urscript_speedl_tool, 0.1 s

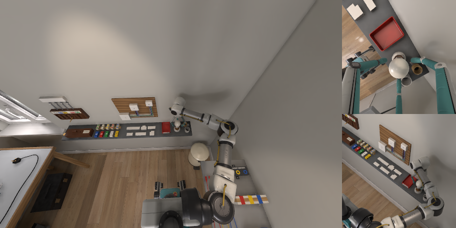R 61 938 574, 0 100 0, 87 0 49, 80, tips 0 -46 199, 40 23 200, -40 23 200. Base. Camera 1052, 0 81 59, 100 0 0

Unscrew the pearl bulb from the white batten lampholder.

speedl(in_tool([0.000, 0.000, 0.000, 0.00, 0.00, 0.00]), a=5)
rq_move(142)
set_thumb([0.000, 0.024, 0.000])
set_index([-0.025, -0.018, 0.001])
set_middle([0.025, -0.018, 0.001])
set_base([0.000, 0.000, 0.00])
